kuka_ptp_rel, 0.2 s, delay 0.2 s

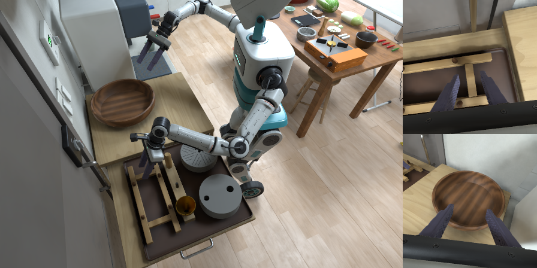R joints 104 48 -91 104 -98 50 25, 606 -105 196, 61 46 -64, 60 -80 0, 78. L joints 58 45 -35 77 -133 91 27, 633 426 36, 40 11 -91, 25 -97 0, 50. Torso joints 345. Base. Camera 460 989 938, -8 -63 -78, -99 14 0

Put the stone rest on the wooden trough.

L: PTP_REL {A1 -0.31, A2 -0.95, A3 -0.56, A4 -2.30, A5 -0.55, A6 -2.08, A7 -0.67}
